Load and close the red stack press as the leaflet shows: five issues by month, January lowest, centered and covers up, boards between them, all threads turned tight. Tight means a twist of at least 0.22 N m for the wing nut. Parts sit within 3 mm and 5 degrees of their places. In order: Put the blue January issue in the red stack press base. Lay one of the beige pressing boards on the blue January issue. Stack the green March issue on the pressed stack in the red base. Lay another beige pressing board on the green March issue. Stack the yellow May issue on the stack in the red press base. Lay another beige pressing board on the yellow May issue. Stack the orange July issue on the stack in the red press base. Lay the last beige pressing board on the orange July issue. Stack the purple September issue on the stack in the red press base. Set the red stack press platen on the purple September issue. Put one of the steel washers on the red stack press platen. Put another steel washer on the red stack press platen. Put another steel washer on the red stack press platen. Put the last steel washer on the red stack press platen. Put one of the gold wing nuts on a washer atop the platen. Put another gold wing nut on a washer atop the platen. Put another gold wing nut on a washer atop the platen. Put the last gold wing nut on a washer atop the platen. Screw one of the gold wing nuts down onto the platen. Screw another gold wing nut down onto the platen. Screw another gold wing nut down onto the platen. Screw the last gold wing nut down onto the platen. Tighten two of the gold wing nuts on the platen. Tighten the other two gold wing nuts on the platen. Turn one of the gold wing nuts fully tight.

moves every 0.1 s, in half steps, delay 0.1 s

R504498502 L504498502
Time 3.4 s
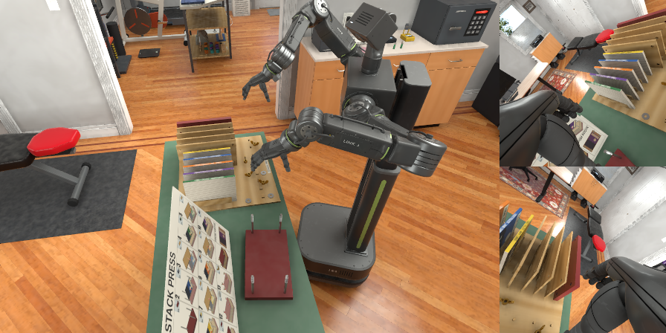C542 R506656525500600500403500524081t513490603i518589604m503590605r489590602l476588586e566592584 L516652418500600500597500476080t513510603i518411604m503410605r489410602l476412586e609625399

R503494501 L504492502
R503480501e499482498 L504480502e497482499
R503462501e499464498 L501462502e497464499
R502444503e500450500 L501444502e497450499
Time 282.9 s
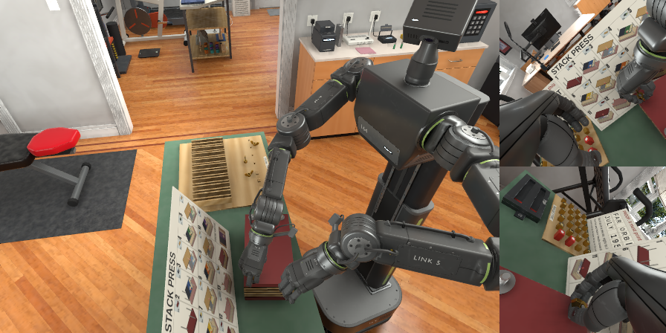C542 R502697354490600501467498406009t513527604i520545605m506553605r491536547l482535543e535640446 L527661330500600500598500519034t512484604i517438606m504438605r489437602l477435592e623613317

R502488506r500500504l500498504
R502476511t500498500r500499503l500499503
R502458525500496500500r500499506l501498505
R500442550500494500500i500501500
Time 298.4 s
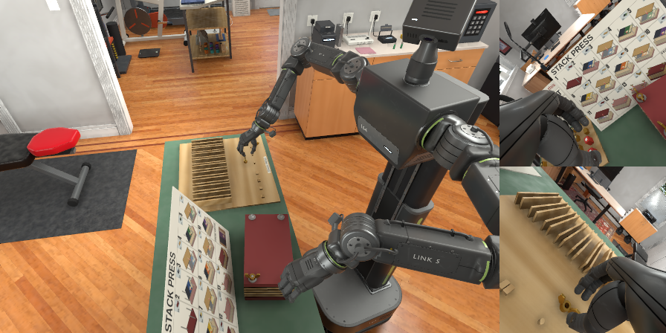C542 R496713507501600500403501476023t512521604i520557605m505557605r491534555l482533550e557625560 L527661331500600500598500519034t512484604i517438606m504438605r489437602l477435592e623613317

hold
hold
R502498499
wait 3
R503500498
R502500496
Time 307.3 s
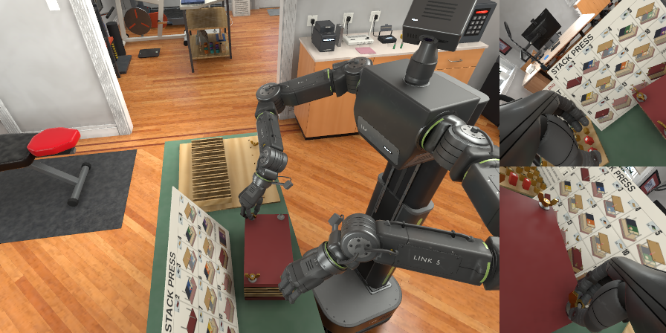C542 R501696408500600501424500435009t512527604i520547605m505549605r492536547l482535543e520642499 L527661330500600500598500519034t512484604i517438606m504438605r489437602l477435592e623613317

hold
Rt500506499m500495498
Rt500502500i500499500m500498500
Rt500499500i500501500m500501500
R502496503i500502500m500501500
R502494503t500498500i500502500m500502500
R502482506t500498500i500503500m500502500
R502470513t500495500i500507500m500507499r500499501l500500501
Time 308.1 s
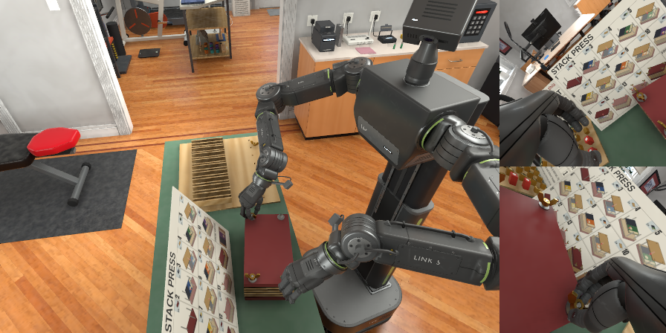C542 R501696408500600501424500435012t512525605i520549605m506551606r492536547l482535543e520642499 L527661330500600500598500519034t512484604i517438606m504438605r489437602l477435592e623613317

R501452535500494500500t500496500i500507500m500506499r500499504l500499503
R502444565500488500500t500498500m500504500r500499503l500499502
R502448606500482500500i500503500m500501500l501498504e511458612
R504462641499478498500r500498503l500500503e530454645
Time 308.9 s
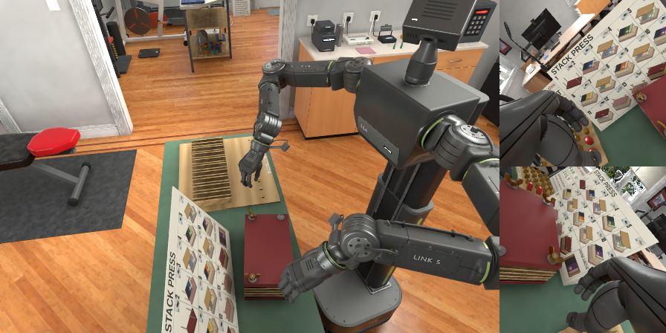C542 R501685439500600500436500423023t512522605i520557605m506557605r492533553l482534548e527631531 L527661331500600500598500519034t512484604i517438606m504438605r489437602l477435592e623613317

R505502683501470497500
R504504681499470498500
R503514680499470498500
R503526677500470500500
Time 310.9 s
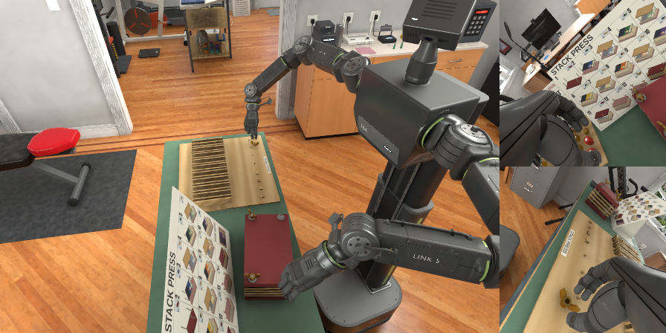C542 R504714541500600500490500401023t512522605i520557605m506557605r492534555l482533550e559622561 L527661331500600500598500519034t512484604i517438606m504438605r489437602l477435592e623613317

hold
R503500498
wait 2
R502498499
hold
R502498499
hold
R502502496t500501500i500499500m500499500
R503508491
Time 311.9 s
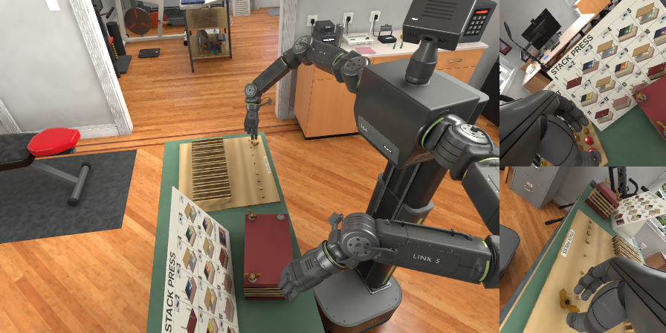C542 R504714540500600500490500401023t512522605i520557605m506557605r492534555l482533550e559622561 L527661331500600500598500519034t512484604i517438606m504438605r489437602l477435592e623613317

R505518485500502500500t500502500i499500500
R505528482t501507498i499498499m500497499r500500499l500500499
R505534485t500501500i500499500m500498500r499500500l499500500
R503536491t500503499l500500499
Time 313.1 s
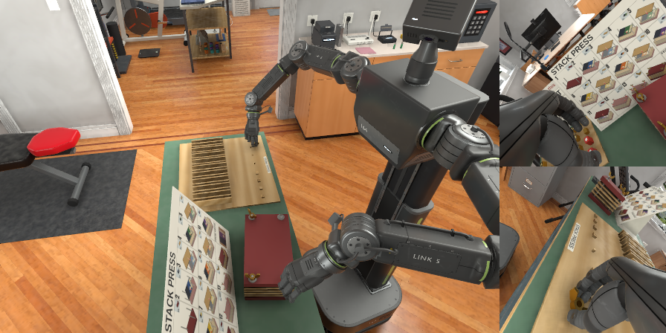C542 R504723537500600500489500401015t513524604i520550606m506554605r491534556l482533550e555627559 L527661331500600500598500519034t512484604i517438606m504438605r489437602l477435592e623613317

Rt500501500i500498500m500499500
Rt500506499i499499499m500497499r500500499
R503498501t501511497i499497498m500495498r500500498l501500498
R503492501t501513497i499495498m499495498r500500497
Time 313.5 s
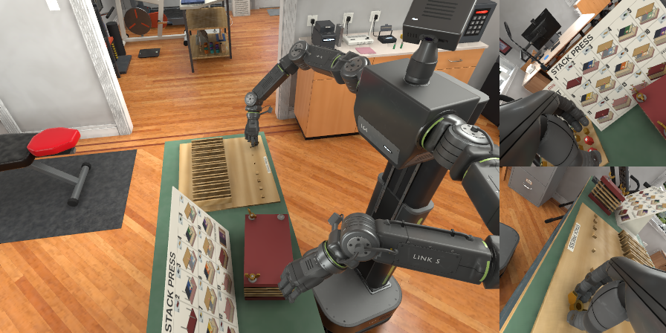C542 R504723537500600500489500401013t512524605i520546606m506553605r491534556l482533550e555627559 L527661331500600500598500519034t512484604i517438606m504438605r489437602l477435592e623613317

R502482499t501510497m499495498
R502468499r500500498l501500498
R502460499i499495498m500494498r500500498
R502458499r500500498l500500498
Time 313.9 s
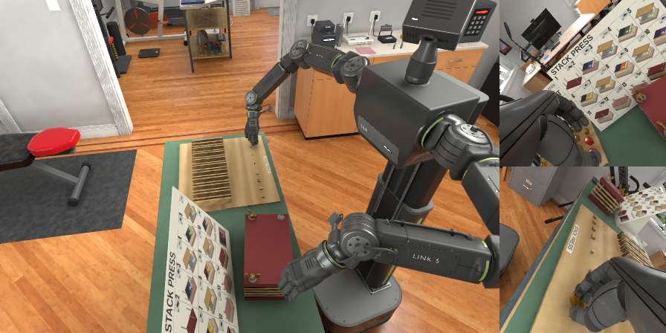C542 R504721537500600500489500401006t513529604i520545605m505551604r492533553l483533548e556625560 L527661331500600500598500519034t512484604i517438606m504438605r489437602l477435592e623613317

R503468501r500500498l500500498
Rt501509497r500500498
hold
Rr500501498l500501498
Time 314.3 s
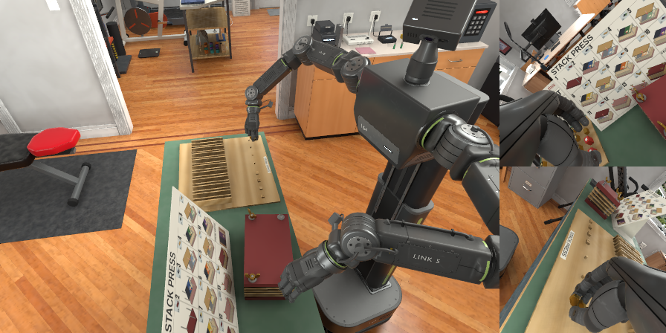C542 R504715537500600500489500401006t513529604i520544604m505551605r492533551l482533546e559622561 L527661331500600500598500519034t512484604i517438606m504438605r489437602l477435592e623613317

hold
R502498499
R502496496
R505484485498498501500t500509497r500501499l500501499
R507470467498494501500
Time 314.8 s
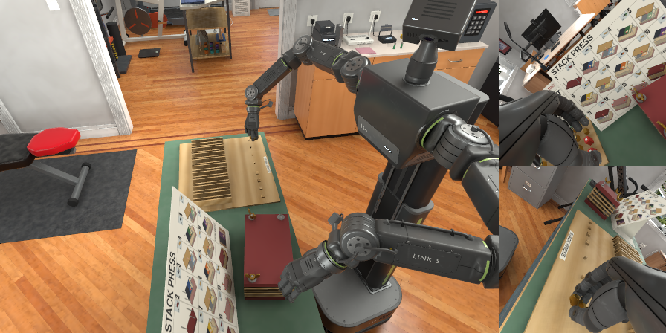C542 R504715537500600500489500401006t513529604i520544604m505551605r492534549l482534544e559622561 L527661331500600500598500519034t512484604i517438606m504438605r489437602l477435592e623613317

R513448436500488500500
R519432404500482500500
R524422379500478500500r500501499
R526422364500476500500
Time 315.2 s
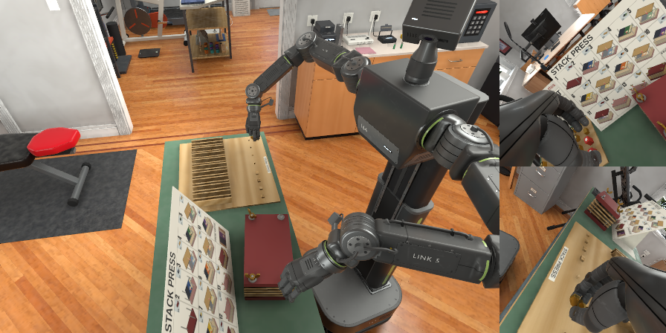C542 R506706525500600500496500400006t512529604i520544604m505551605r492535548l482535543e562620563 L527661331500600500598500519034t512484604i517438606m504438605r489437602l477435592e623613317

R527424355500474500500
R527424351498472501500
R527428351497472499500
R529436350497472499500
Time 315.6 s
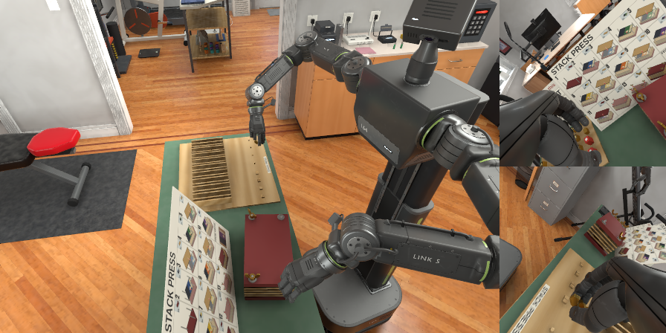C542 R510693500500600500512500401006t512529604i520544604m505551605r492536547l482535543e560619562 L527661331500600500598500519034t512484604i517438606m504438605r489437602l477435592e623613317

R531450346499472498500e422522453
R530466342500472500500
R529480340498470501500
R531490339498470501500
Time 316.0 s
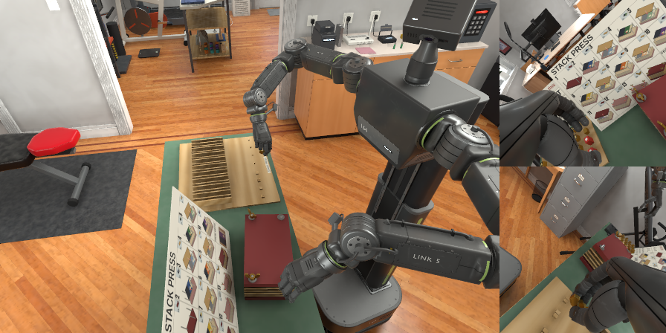C542 R514685473500600501529500404006t512529604i520544604m505551605r492536547l482535543e548623555 L527661331500600500598500519034t512484604i517438606m504438605r489437602l477435592e623613317

R532496336498470501500
R533498335498470501500
R533500335497470499500e413526356
R533500338497470499500e425518348
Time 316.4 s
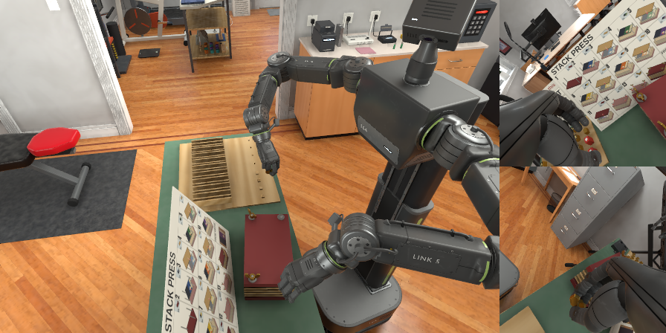C542 R519685445500600501546501411006t512529604i520544604m505551605r492536547l482535543e531629537 L527661331500600500598500519034t512484604i517438606m504438605r489437602l477435592e623613317

R531504346498472501500
R528510360498474501500
R522524388498480501500
R517534417497486499500
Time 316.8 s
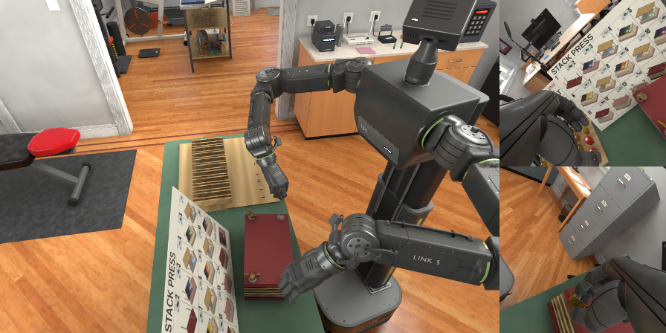C542 R523686419500600501560500420006t512529604i520544604m505551605r492536547l482535543e519632511 L527661330500600500598500519034t512484604i517438606m504438605r489437602l477435592e623613317

R512534449497490499500
R507528471
hold
R502508496498500501500
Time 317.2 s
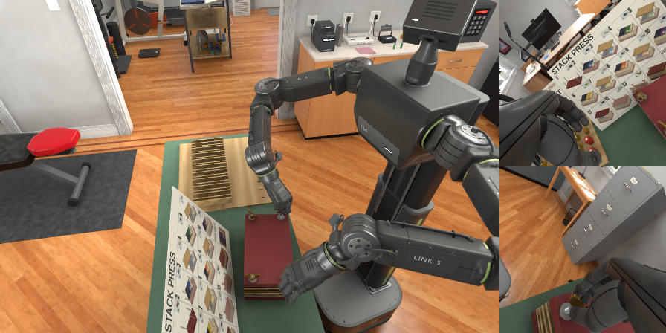C542 R525691409501600500564500424006t512529604i520544604m505551605r492536547l482535543e518636498 L527661330500600500598500519034t512484604i517438606m504438605r489437602l477435592e623613317

hold
hold
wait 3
R499498506
R500498507
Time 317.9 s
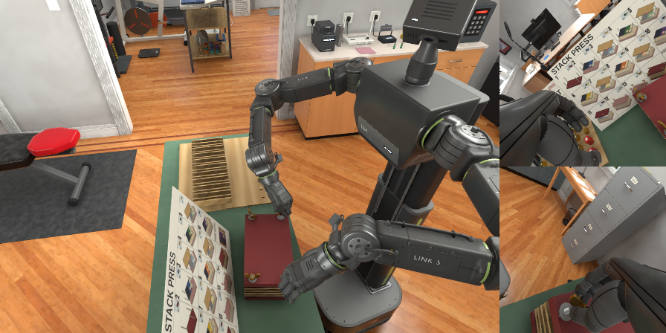C542 R525692409500600500564500423006t512529604i520544604m505551605r492536547l482535543e518637498 L527661330500600500598500519034t512484604i517438606m504438605r489437602l477435592e623613317

hold
hold
hold
hold
R502502503
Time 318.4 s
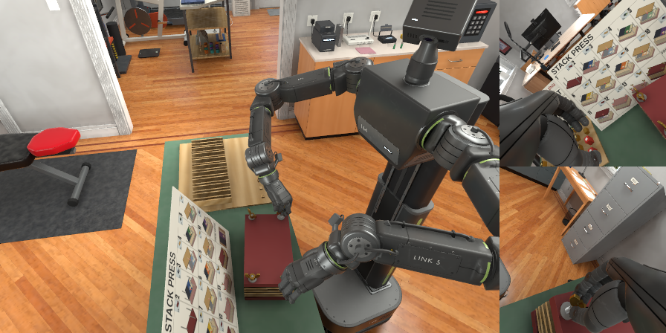C542 R525692409500600500564500423006t512529604i520544604m505551605r492536547l482535543e518637498 L527661330500600500598500519034t512484604i517438606m504438605r489437602l477435592e623613317

R504506502
R505508504
R505510504
R505510504
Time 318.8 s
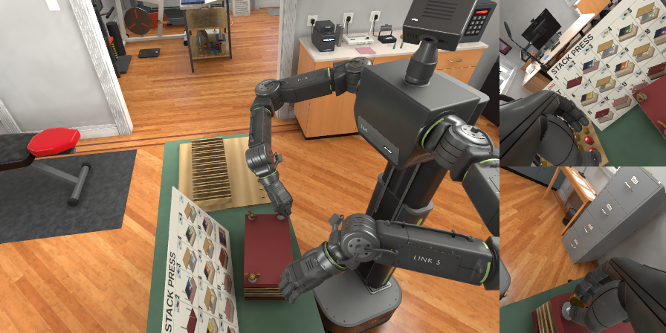C542 R525693409500600500564500423006t512529604i520544604m505551605r492536547l482535543e518637498 L527661330500600500598500519034t512484604i517438606m504438605r489437602l477435592e623613317

R504512502
R501512502
R501512502
R502510503
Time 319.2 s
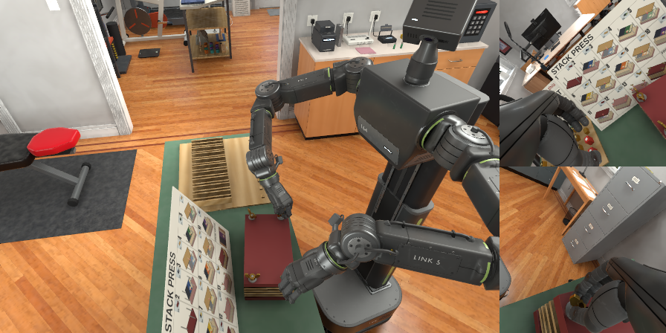C542 R525695409500600500564500423006t512529604i520544604m505551605r492536547l482535543e519639498 L527661330500600500598500519034t512484604i517438606m504438605r489437602l477435592e623613317

R502508503
hold
hold
hold
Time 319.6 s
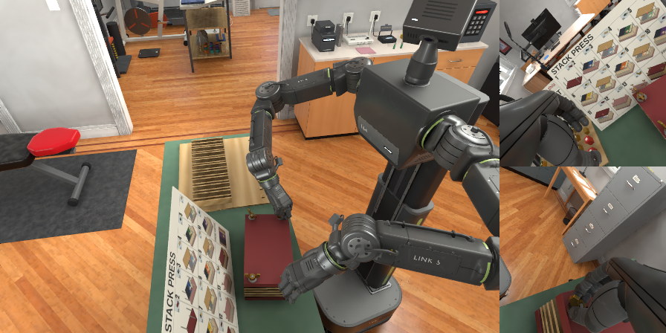C542 R525697409500600500564500423006t512529604i520544604m505551605r492536547l482535543e519639498 L527661330500600500598500519034t512484604i517438606m504438605r489437602l477435592e623613317

hold
Rt501504499i499498499m500497499
Rt500499500i500499500m500499500
Ri500501500m500501500
Rt500499500i500502500m500502500
Rt500498500i500503500m500503500
Rt500497500i500503500m500503500
Rt500495500i500510500m500505500r500500502l500500502
Rm500503500r500499503l500499503
Ri500508500r500498506l500498505
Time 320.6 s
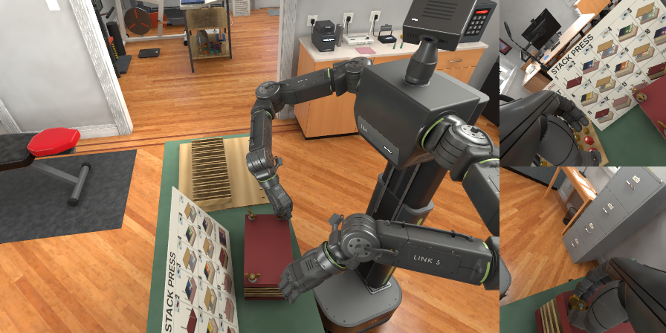C542 R525697409500600500564500423015t512524604i520549605m505555605r492536547l482535543e519639498 L527661330500600500598500519034t512484604i517438606m504438605r489437602l477435592e623613317

Ri500504501
R501494502t501499501r500500503l500500503
R501488502r500500502l501500501
R502476503l501500501
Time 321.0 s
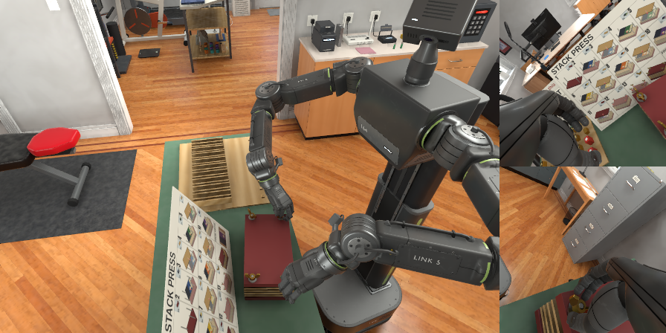C542 R525696409500600500564500423023t512522604i520557605m505557605r492534553l482533548e519639498 L527661330500600500598500519034t512484604i517438606m504438605r489437602l477435592e623613317

R502462503r500500502l500500501e494478502
R502452503l500500501e492470503
R502446503l500500501
R502448503
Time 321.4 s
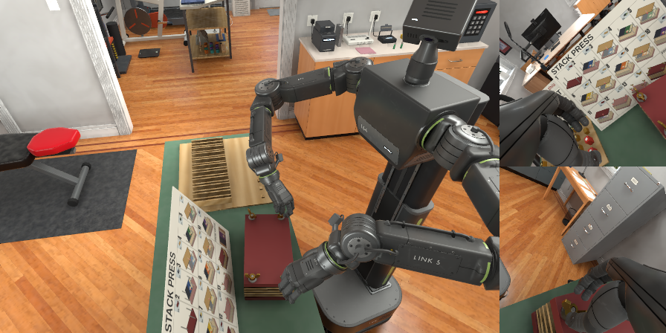C542 R526691409500600500564500423024t513521605i520557606m505557605r492534555l482533549e518636498 L527661330500600500598500519034t512484604i517438606m504438605r489437602l477435592e623613317

R501458502
R501470502
hold
hold
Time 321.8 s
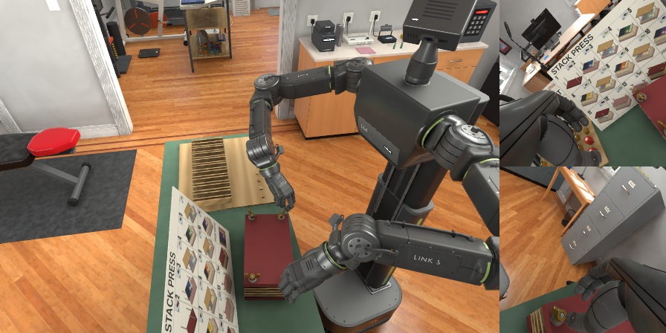C542 R526684409500600500564500423024t513521605i520557606m505557605r492534555l482533550e517632499 L527661330500600500598500519034t512484604i517438606m504438605r489437602l477435592e623613317

hold
hold
Lt504498501i500496500m500499500
Lt524487499i501481499m499490502r500496501l499500500
Lt541469489i503462492m499474502r499483501l497493499
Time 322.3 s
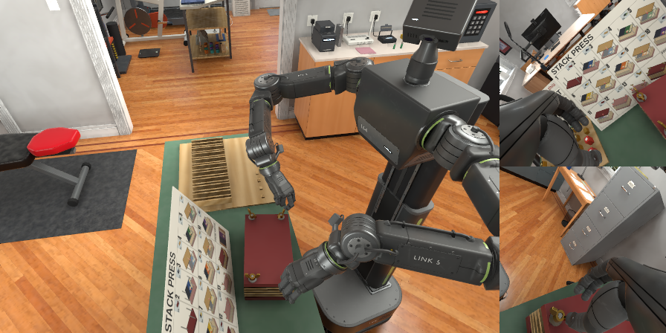C542 R526683409500600500564500423024t513521605i520557606m505557605r492534555l482533550e517632499 L527661330500600500598500519035t514484605i517436606m504437606r489437602l477435592e623613317

Lt541453474i504455483m500447489r498465496l493480494
Lt519445463i504462478m501447481r497454486l491470487
Lt496455467i502479484m501465482r497463484l493473484
Lt488473480i501490491m500486489l496483488
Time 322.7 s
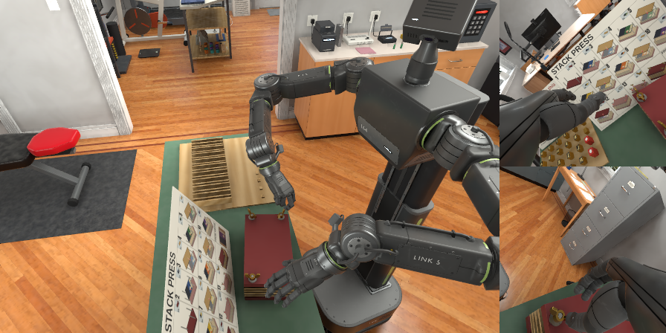C542 R526683409500600500564500423024t513521605i520557606m505557605r492534555l482533550e517632499 L527661330500600500598500519035t561432576i522387588m504382595r487395596l469411584e623613317

Lt491489493i501498499m500497498r500494495l499493494
Lt496502504i501505505m500516511r500505503l500499500
Lt493509511i502516514m500565513r503545514l502520512
Lt487515514i502520515m501589481r505579493l509556507
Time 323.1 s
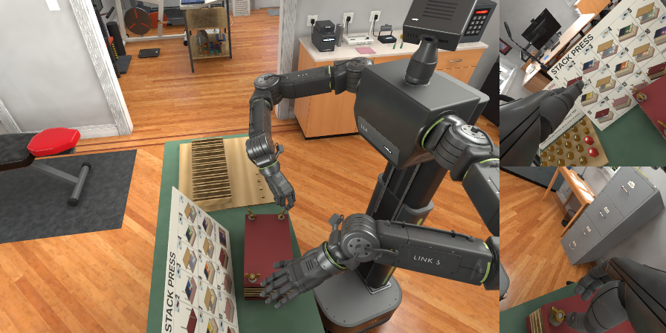C542 R526683409500600500564500423024t513521605i520557606m505557605r492534555l482533550e517632499 L527661330500600500598500519019t549417567i523384587m504384597r486387591l467400576e623613317

Lt481516513m501570452r505575460l513567480
Lt484509506i500511506r503543452l511547460
Lt491506503i500507503r501510468l506516464
Lt497502499i500506502m500500493l503500483
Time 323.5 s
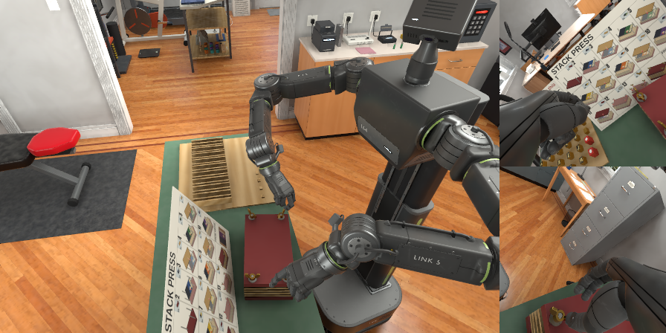C542 R526683409500600500564500423024t513521605i520557606m505557605r492534555l482533550e517632499 L527661330500600500598500519000t529432581i524403600m505467558r491470558l481470556e623613317

Lt500501498i500503501r500500495l501499494
Rt503502500i500504500m500501501 Lt500501499r500499496
Rt523513497i501516501m500512503r500499506l500500501 Ll500500499
Rt539529487i502542492m500533503r498505527l500500514
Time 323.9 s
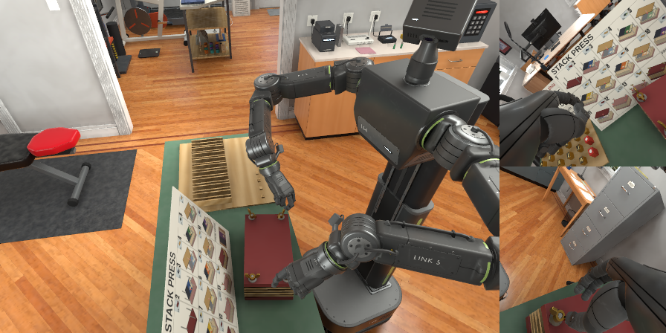C542 R526683409500600500564500423024t515522605i520559606m505558606r492534555l482533550e517632499 L527661330500600500598500519000t528433579i524408602m505467554r491469550l482468546e623613317

Rt540543474i502551483m499557490r495539545l493518534
Rt519550464i501542479m498553483r490580526l485554531
Rt498542467i500522485m498538479r493577504l484569507
Rt488526479i500509493r499549486l489550492
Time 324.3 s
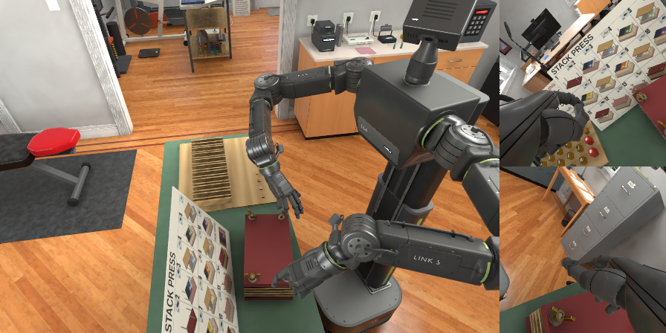C542 R526683409500600500564500423032t560569576i522612590m504616597r483587602l472564588e517632499 L527661330500600500598500519000t528434580i524408602m505467554r492469550l481468546e623613317

Rt490511492i500502499m500506495r500513492l497520489
Rt496498504i501494505m500482512r501495503l499502498
Rt495490512i502489509m500432514r504456513l502480510
Rt488485515i502481513m501410482r508422491l510446505
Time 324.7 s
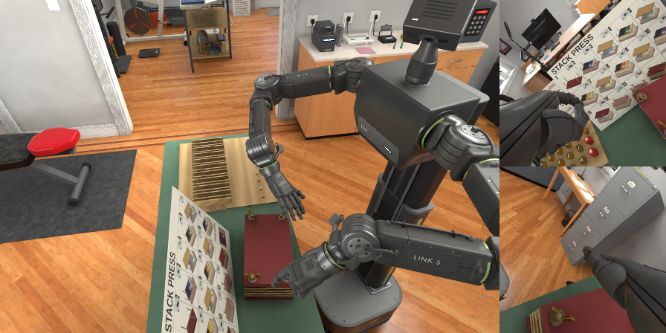C542 R526683409500600500564500423018t548585565i523613589m504617597r484610592l466598577e517632499 L527661330500600500598500519000t528434580i524408602m505467554r492469550l481468546e623613317

Rt481485512i502484510m501430452r507427460l515435478
Rt484489506r505459452l512454461
Rt490494502i500493503l507483467
Rt497497501m500501493l503499486
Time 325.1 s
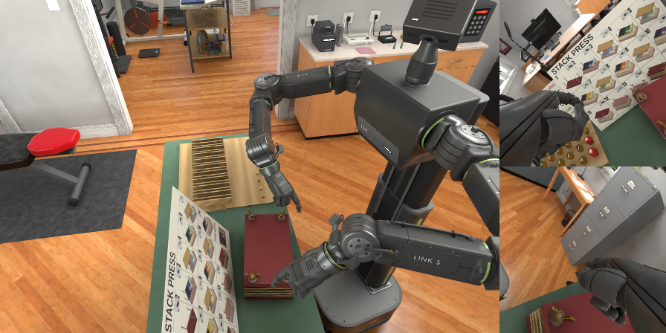C542 R526683409500600500564500423000t529569579i525596600m505533558r492531558l481530555e517632499 L527661330500600500598500519000t528434580i524408602m505467554r492469550l481468546e623613317

Rt499498500r500500495l501500495
R495502508501502502500t500498500r500501496l500501497 L500502512500502500500
R485506514505508504500m500500499r500500498l500500498 L499508524499508498500
R472514523509516506500r500501499l500501499 L497518547499516498500
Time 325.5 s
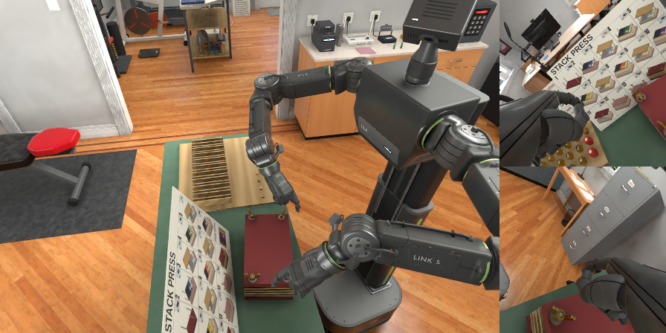C542 R525683410500600500564500423000t528566579i525593601m505534554r492531550l482531547e517632499 L527662331500600500598500518000t528434580i524408602m505467554r492469550l481468546e623613317

R460522531511524510500 L495530570499526496500
R460526531512524511500 L493540588499534496500
R470524524510518508500 L492546598499538496500
R483518514506512506500 L493548603499538496500
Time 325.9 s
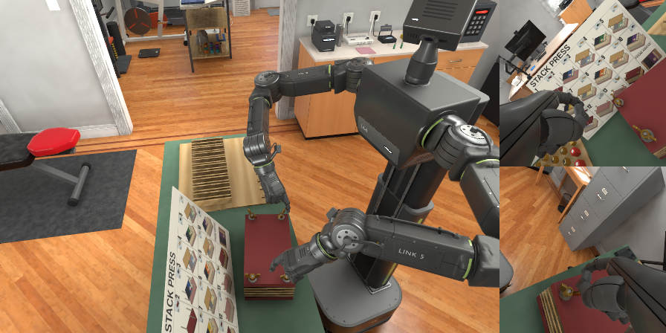C542 R519687414495600507554508416000t528565579i524593601m505534553r492532550l482532546e517631502 L526667343502600499600498503000t528434580i524408602m505467554r492469550l481468546e620614317

L491548604499538496500e440510511
L493546603498538494500e435508514
R502500503500500500500 L493548603498538494500e433510518
L493548603501538494500
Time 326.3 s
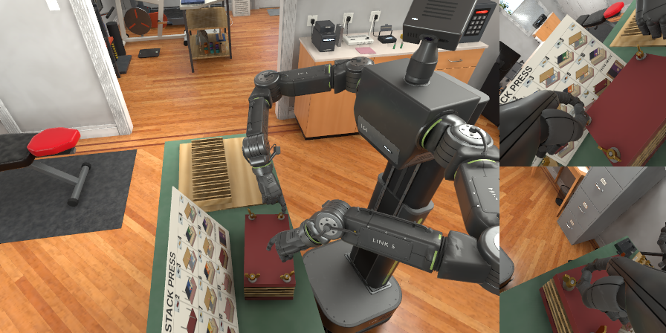C542 R517689415494599509550511414000t528565579i524593601m505534553r492532550l482532546e517631502 L524676360505600497598494480000t528434580i524408602m505467554r492469550l481468546e610616319

L491548604501538494500
L492548598499536496500
L494550585499532496500
L497552564501524497500
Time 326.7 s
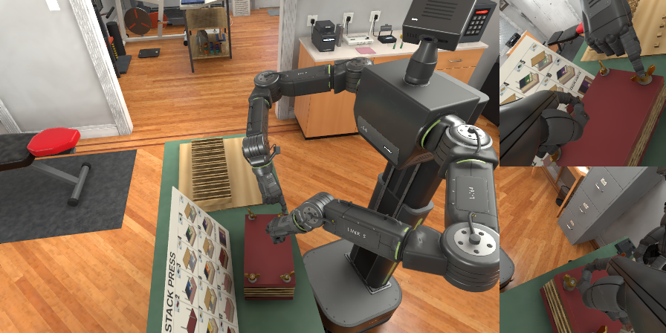C542 R517689415494599509550511414000t528565579i524593601m505534553r492532550l482532546e517631502 L523684377508600495591491459000t528434580i524408602m505467554r492469550l481468546e599619323

L499556539502516499500
L503556519500508500500
L503550508e488518508
L502540503e492514505
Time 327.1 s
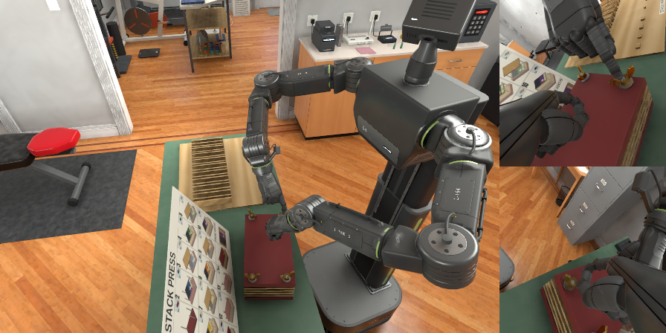C542 R517689416494599509550511414000t528565579i524593601m505534553r492532550l482532546e517631502 L522694383509599495586489451000t528434580i524408602m505467554r492469550l481468546e592624327

L501530502
L503522501
L503516501
hold
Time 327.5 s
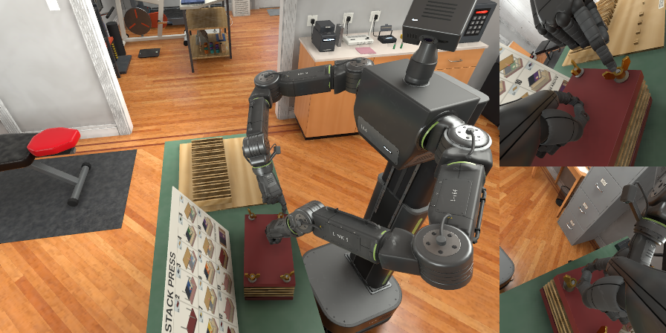C542 R517689416494599509550511414000t528565579i524593601m505534553r492532550l482532546e517631503 L522698384508600496586491451000t528434580i524407601m505467554r492469550l481468546e591626327

Li500502501
hold
Li500503501
Li500504502
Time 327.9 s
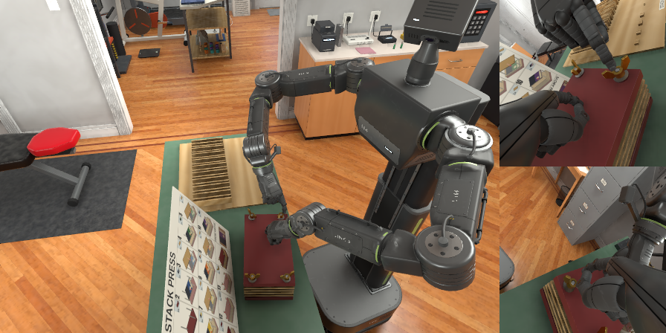C542 R517689415494599509550511414000t528565579i524593601m505534553r492532550l482532546e517632502 L522699384507600497587493450000t528434580i524406601m505467554r492469550l481468546e592627327

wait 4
R498500501 Li499505501
hold
R500500500
Li499505502
hold
Li499505502
hold
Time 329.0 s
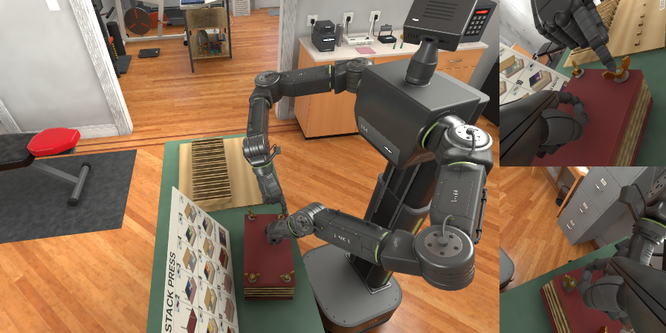C542 R517689415494599509550511414000t528565579i524593601m505534553r492532550l482532546e517632502 L522699384506600497587493450000t528434580i524406601m505467554r492469550l481468546e592627327

R498506497 Li499506502
R497512495 Li499506503
R497522495e500502488
R497528495e501506490
R498526497
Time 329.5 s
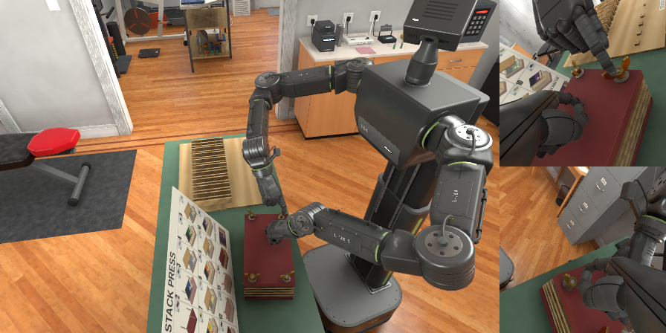C542 R517691415494599509550511414000t528565579i524593601m505534553r492532550l482532546e517632501 L522699384506600497587493450000t528434580i524407602m505467554r492469550l481468546e592627327

R497522499 Li500505502
R493512500
R486506500
R475502502
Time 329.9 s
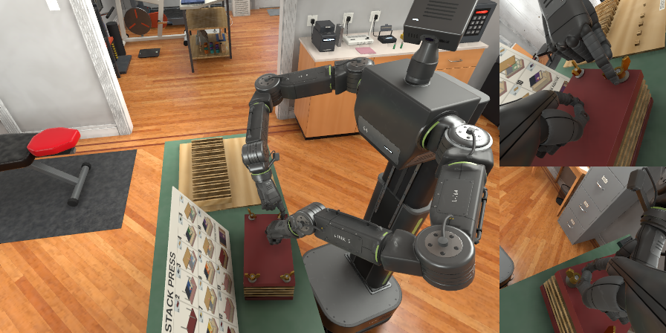C542 R516695414494599509550511414000t528565579i524593601m505534553r492532550l482532546e517634500 L522699384506600497587493450000t528434580i524407602m505467554r492469550l481468546e592627327

R469500508 Li499505501
R469500522
R473500539 Li499505501
R491500549 Li499507502
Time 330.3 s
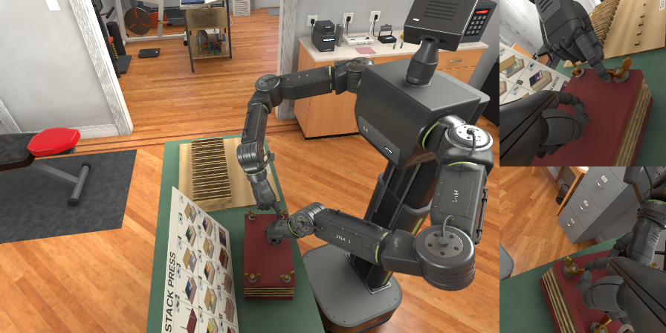C542 R512695415494599509550511414000t528565579i526595600m505534553r492532550l482532546e518634500 L522699384506600497587493450000t528434580i525406601m505467554r492469550l481468546e592627327

R513500549 Li499508502
R532500539i499497502
R544502524
R546500501i501496502 Li499506502
